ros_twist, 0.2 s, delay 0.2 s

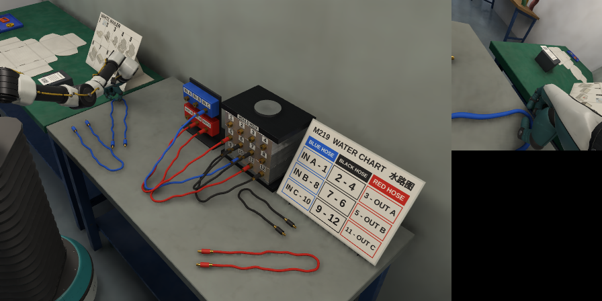R 534 -414 855, -3 2 -100, 45 89 0, 9, tips 17 30 106, 17 64 108, 6 43 74, -10 40 66, -22 39 59. Base. Camera -1271 -858 2010, 77 -4 -64, -5 -100 1

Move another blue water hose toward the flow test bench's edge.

twist: {linear: {x: 0.000, y: 0.000, z: 0.000}, angular: {x: 0.00, y: 0.00, z: 0.00}}
gripper: {position: 0.010}
thumb: {thumb_x: 0.000, thumb_y: 0.000, thumb_z: 0.000}
index: {index_x: 0.000, index_y: 0.000, index_z: 0.000}
middle: {middle_x: 0.000, middle_y: 0.000, middle_z: 0.000}
ring: {ring_x: 0.000, ring_y: 0.000, ring_z: 0.000}
little: {little_x: 0.000, little_y: 0.000, little_z: 0.000}
cmd_vel: {linear: {x: 0.000, y: 0.000}, angular: {z: 0.00}}
